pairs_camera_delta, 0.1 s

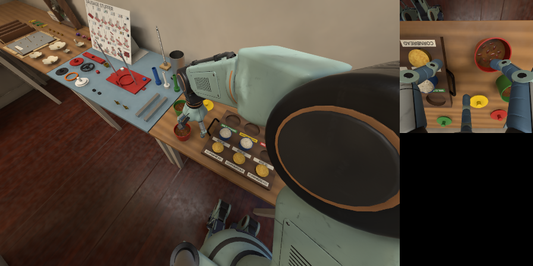R -18 -34 598, 1 48 87, -49 -76 42, 100, tips 0 -58 146, 50 29 146, -50 29 147. Base. Camera 613, 0 -48 -88

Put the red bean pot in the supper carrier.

position x=-43 y=+0 z=+5 rotation rx=-0.5 ry=+0.0 rz=+0.1 grip=+1 thumb thumb_x=+0 thumb_y=+0 thumb_z=+0 index index_x=+0 index_y=+0 index_z=+0 middle middle_x=+0 middle_y=+0 middle_z=+0 | base forward=+0 left=+0 turn_left=+0.0
